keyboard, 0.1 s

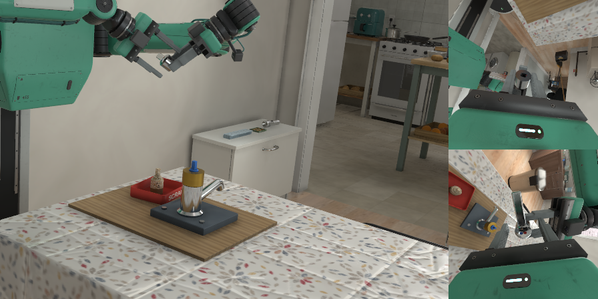R -122 199 1512, 77 56 31, 52 -83 19, 65. L -106 204 1511, -75 66 -11, 25 12 -96, 33. Base. Camera 595, 3 26 97, 100 -10 0

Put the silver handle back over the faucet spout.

R> d1 x39 L> x33
